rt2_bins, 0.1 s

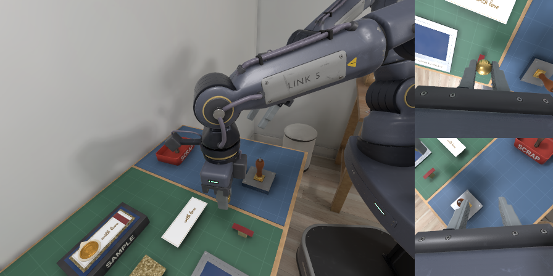R 489 -80 174, 54 29 -79, 45 -89 -2, 50. L 577 153 117, 0 0 -100, -18 -98 0, 24. Base. Camera 549 424 456, 15 -82 -55, -99 -11 -11

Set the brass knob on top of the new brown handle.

0 131 110 129 128 128 128 140 119 113 128 128 128 122 226 128 128 128
